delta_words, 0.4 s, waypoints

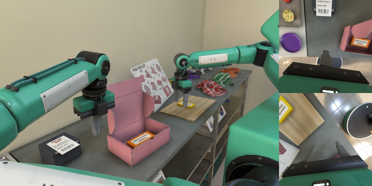R 195 371 906, 0 100 0, 36 0 -93, 70. L -145 299 522, -9 99 10, 72 -1 69, 0. Base. Camera 501, -1 33 94, 100 4 0

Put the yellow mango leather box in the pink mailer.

R right 39 down 18 away 101 cw 34 tipright 1 open 4 L right 0 open 1 B500500500
